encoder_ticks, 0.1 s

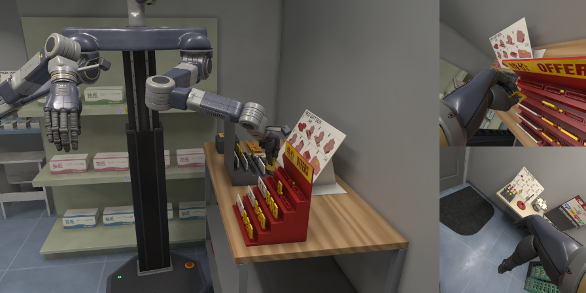R joints 44 80 -60 102 56 -97 44, 532 -193 414, 0 0 -100, 100 0 0, 96, tips 15 -12 123, 21 106 124, 4 106 125, -13 107 122, -28 104 102. L joints -30 80 101 85 -128 -73 88, 382 413 235, -12 10 -99, 68 -72 -15, 1, tips 15 -39 124, 24 -55 125, 7 -54 125, -10 -43 56, -22 -42 51. Torso joints 707. Base. Camera 1415 -47 700, -91 24 -35, 25 97 1
2544,2958,1369,3203,2684,950,2548,96,15,-12,123,21,106,124,4,106,125,-13,107,122,-28,104,102,1704,2957,3193,3020,597,1212,3047,1,15,-39,124,24,-55,125,7,-54,125,-10,-43,56,-22,-42,51,707,0,0,2048

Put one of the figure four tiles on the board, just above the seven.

2544,2958,1369,3203,2685,950,2548,96,15,-12,123,21,106,124,4,106,125,-13,107,122,-28,104,102,1681,2966,3181,2993,595,1280,2970,0,17,-50,120,23,-50,123,6,-49,123,-10,-43,55,-22,-42,51,707,0,0,2048
